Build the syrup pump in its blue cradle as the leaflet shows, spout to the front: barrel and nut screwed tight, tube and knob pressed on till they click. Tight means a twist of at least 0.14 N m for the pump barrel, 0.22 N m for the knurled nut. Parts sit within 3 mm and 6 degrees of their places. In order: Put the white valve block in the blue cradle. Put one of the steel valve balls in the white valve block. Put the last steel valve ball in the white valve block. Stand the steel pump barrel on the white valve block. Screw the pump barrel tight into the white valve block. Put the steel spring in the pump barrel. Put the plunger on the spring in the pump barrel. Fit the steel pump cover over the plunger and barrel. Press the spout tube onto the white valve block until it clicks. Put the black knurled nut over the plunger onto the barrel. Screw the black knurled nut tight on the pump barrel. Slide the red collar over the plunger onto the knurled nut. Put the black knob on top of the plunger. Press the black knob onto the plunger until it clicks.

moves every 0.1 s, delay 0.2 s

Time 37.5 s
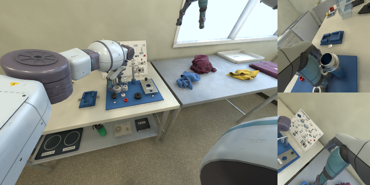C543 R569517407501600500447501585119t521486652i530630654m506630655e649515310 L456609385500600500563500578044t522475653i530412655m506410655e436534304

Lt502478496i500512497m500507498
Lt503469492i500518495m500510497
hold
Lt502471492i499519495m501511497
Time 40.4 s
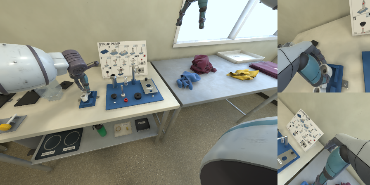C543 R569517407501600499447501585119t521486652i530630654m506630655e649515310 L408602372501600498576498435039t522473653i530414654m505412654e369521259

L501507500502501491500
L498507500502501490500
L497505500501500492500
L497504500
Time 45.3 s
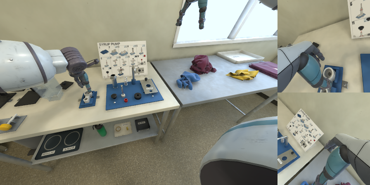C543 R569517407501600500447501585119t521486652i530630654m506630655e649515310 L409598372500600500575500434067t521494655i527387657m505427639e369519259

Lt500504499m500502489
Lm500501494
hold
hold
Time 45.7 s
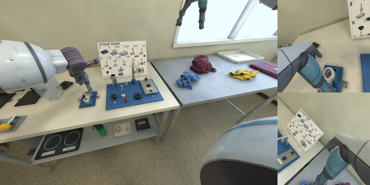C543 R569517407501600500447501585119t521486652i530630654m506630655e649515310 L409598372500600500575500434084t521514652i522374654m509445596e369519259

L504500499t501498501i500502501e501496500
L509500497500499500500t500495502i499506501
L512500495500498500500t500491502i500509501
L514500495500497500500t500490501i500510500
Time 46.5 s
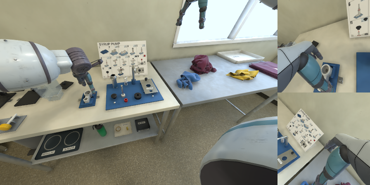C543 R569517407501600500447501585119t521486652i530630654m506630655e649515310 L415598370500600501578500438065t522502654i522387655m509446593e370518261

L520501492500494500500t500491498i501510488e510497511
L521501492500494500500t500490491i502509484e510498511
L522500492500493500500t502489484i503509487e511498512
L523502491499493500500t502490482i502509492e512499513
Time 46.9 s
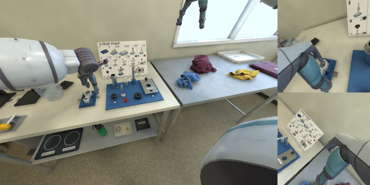C543 R569517407501600499447501585119t521486652i530630654m506630655e649515310 L423598367500600500583500444046t522489653i522401648m509446593e374517264

L522502491499493500500t502493488i502510498
L522502491499493500500t500493495i501510500
L522502491499493501500t500491498
L523502491500494501500t500491500i501505500
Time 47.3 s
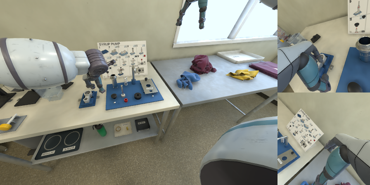C543 R569517407501600500447501585119t521486652i530630654m506630655e649515310 L432599363500600500588500453026t524476635i525413635m509446593e378517269

L523503492500494500500i500504500e514500513
L522503492500493500500t500494500i500503500
L520504492499493500500t500502499i500502499
L519504492499494500500t500497498i501507497m500500497
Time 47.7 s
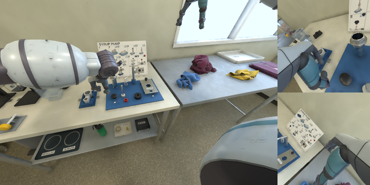C543 R569517407501600499447501585119t521486652i530630654m506630655e649515310 L441600359500600501592500461013t524467634i526421636m509446593e383518274

L518505493499495500500t500501500i500501500m500499500
L516505494500495500500t500497501i500499501
L515506494500495500500t500499500m500500502
L512506495500495500500t501494498i501505498m500500499
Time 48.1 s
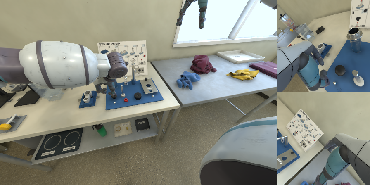C543 R569517407501600500447501585119t521486652i530630654m506630655e649515310 L449601356500600500595500470008t524464633i527426634m509446591e389520279

L511508496t500499500i500499500m500501500
L508508497499497500500t500499500e507504506
L505508498m500500501e505501504
L503507499500499500500
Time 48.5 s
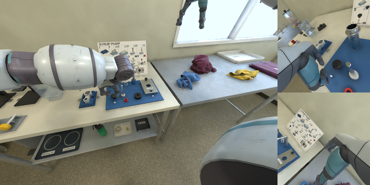C543 R569517407501600500447501585119t521486652i530630654m506630655e649515310 L455605353500600500597500476005t525461633i527425635m509446592e393523283

hold
hold
hold
hold
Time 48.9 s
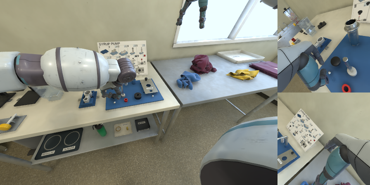C543 R569517407501600500447501585119t521486652i530630654m506630655e649515310 L457607353500600500598500478007t524461633i527423635m509446593e394523284

L501510500
L502520500
L502526500
L501524500
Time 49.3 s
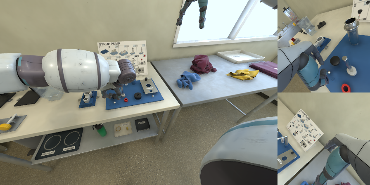C543 R569517407501600500447501585119t521486652i530630654m506630655e649515310 L457609353500600500598500478007t524461633i527422635m509446593e394524284

L500520500e502508502
L500515500e501505501
L500507500
hold
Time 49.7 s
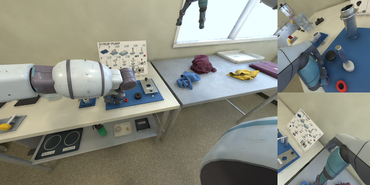C543 R569517407501600500447501585119t521486652i530630654m506630655e649515310 L457619353500600500598500478007t524461633i527422635m509446593e395530285

L500502500t500500501
hold
hold
Lt499500502i499500501
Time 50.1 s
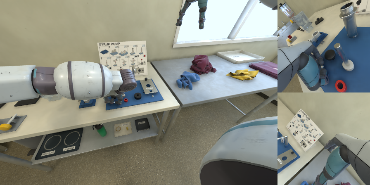C543 R569517407501600500447501585119t521486652i530630654m506630655e649515310 L457620353500600500598500478006t524461632i527423635m509446593e395531286

Lt500499501i500501500
Lt499496501i500504501
Lt500496500i501505500
hold
Lt500501500i500504500
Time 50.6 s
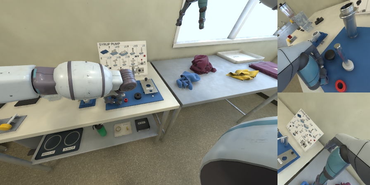C543 R569517407501600500447501585119t521486652i530630654m506630655e649515310 L457620353500600500598500478003t524459633i526424635m509446593e395531286

Lt501500499i500501500m500500499
Lt501498499i500502499m500500496
hold
Lt500497499m500500496
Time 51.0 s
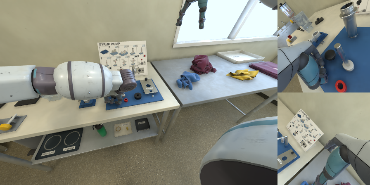C543 R569517407501600500447501585119t521486652i530630654m506630655e649515310 L457620353500600500598500478000t524457633i527428635m509446593e395531286

Li500502500m500500496
Lm500500496
Lm500500496
hold
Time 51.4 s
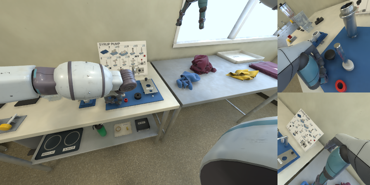C543 R569517407501600500447501585119t521486652i530630654m506630655e649515310 L457620353500600500598500478000t524456632i527428634m509446588e395531286

L500500500m500500496
L500496500
L500490500
L498481501
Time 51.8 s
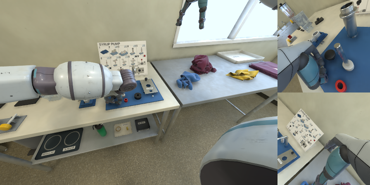C543 R569517407501600500447501585119t521486652i530630654m506630655e649515310 L457620353500600500598500478000t524456633i527428635m509446583e395531286

L494475502
L484472505e489481490
L473472509e485480486
L461476514e480484482
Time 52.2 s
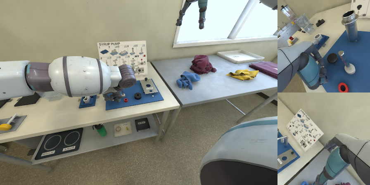C543 R569517407501600500447501585119t521486652i530630654m506630655e649515310 L456613353500600500598500478000t524456632i527428635m509446581e394528284

L453483517e480487481
L449492517
L449492519
L449499517
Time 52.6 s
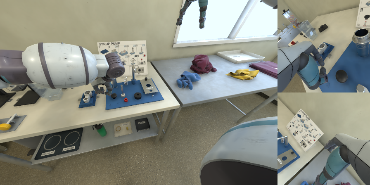C543 R569517407501600499447501585119t521486652i530630654m506630655e649515310 L441603358500600499598500478000t524456632i527428635m509446581e387521278

L450500518e485499486
L456505516
L463510513
L476514508i501503499m500499499
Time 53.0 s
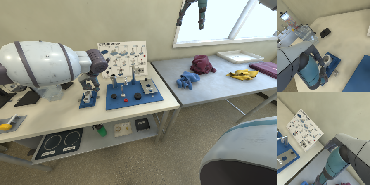C543 R569517407501600500447501585119t521486652i530630654m506630655e649515310 L420602366500600499598500478000t524456632i527428635m509446581e380520271

L488518504
L497513501
L500505501
L501500500t501498500i500501499m500500502
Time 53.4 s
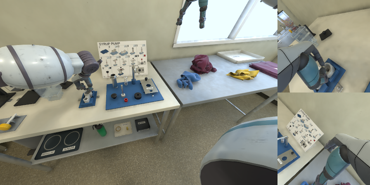C543 R569517407501600500447501585119t521486652i530630654m506630655e649515310 L408607370500600499598500478000t524456632i527428635m509445580e377525270

Lm500501503
Lt500498500m500501504
Li500502499
L499502500
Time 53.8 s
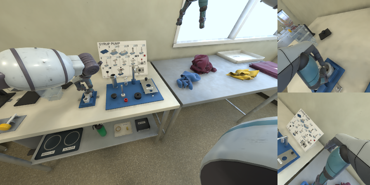C543 R569517407501600500447501585119t521486652i530630654m506630655e649515310 L409608370500600500598500478000t524456633i527428635m509445582e377525270

L498504500e500500500
L496506500e500500500
L496506500i500501500m500500501
L497505500i500500501m500500509
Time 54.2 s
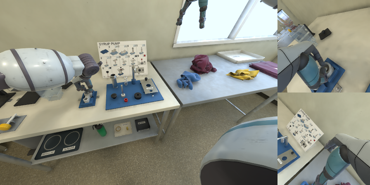C543 R569517407501600500447501585119t521486652i530630654m506630655e649515310 L408609370500600500598500478000t524455633i527429634m509446584e377525269

Lt500496500i500503501
Li500504501
Lt500496500i500504500
Lt500496500i500503500
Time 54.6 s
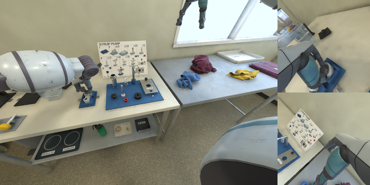C543 R569517407501600500447501585119t521486652i530630654m506630655e649515310 L407611370500600500598500478000t524454633i527430635m509446591e377526269

Lt500499500i500502499m500500499
Lt500501499i500500499
Lt500506500i499495500
Lt500510501i499490500
Lt500510501i499489500m500500501
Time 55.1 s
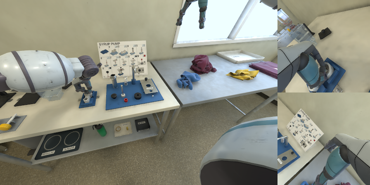C543 R569517407501600500447501585119t521486652i530630654m506630655e649515310 L407611370500600500598500478000t524451633i528433635m509446593e377526269

Lt500507500
hold
hold
hold
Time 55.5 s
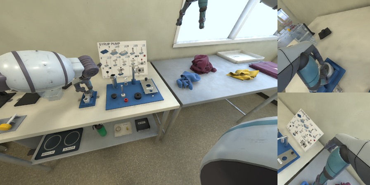C543 R569517407501600500447501585119t521486652i530630654m506630655e649515310 L407611370500600500598500478007t524461633i527422635m509446593e377526269

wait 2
L500494500500501500500
L501483500
L509474500500508500500
L521470500499518500500e497479494
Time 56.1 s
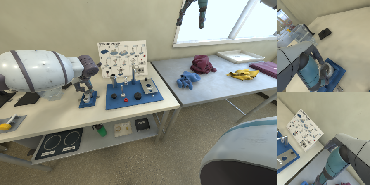C543 R569517407501600499447501585119t521486652i530630654m506630655e649515310 L407609370500600500597500477008t524462633i526421635m509446593e377525269

Re500500500 L532472499498526501500e499477493
L540478499497530501500e500481495
L545486498497532501500e500489497
L547488500498532501500e502489499
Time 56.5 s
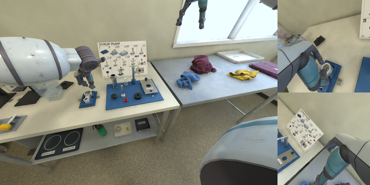C543 R569517407501600499447501585119t521486652i530630654m506630655e649515310 L417598370498600498587501451008t524462633i526421635m509446593e376517267

L548491499498532501500e503492501
L549495498498531501500e504496503
L550495498499531501500e505496504
L550497498499532501500e506497505
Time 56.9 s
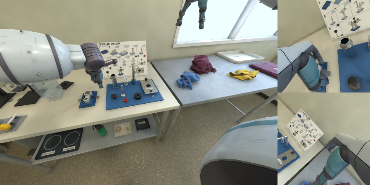C543 R569517407501600499447501585119t521486652i530630654m506630655e649515310 L436593369494600496556500417008t524462633i526421635m509446593e377513267

L549497499500532502500
L549499498500532502500
L550499498500532501500e508503509
L550501498500532501500e509503510
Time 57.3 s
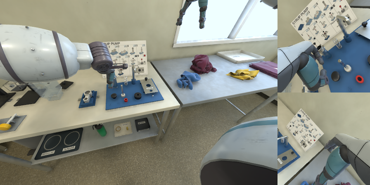C543 R569517407501600499447501585119t521486652i530630654m506630655e649514310 L460591368488599499508500400008t524462633i526421635m509446593e381511270

L549502498500532501500e512503512
L550503498501532501500e513505513
L549502498501532501500e516505515
L549503498501532501500e516505515
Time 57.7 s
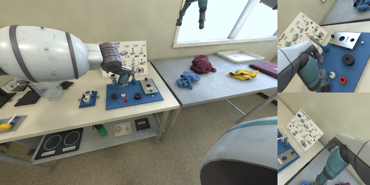C543 R569517407501600499447501585119t521486652i530630654m506630655e649515310 L478592368485599505467500405008t524462633i526421635m509446593e385512274

L548504499502531501500
L549507498502531501500
L548510498502532501500
L547513498502532500500
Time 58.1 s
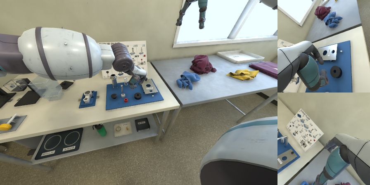C543 R569517407501600500447501585119t521486652i530630654m506630655e649515310 L498593367486598514429500430008t524462633i526421635m509446593e392513280

L543516499502531500500e521530519
L536520499502528500500e520533517
L527522499502522499500e514534512
L516522499501515499500e510529508
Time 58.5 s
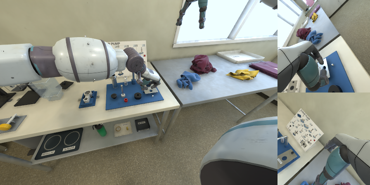C543 R569517407501600499447501585119t521486652i530630654m506630655e649515310 L517599366492597522405499468008t524462633i526421635m509446593e401523288

L507518499500509500500
L502508500
hold
L500500500
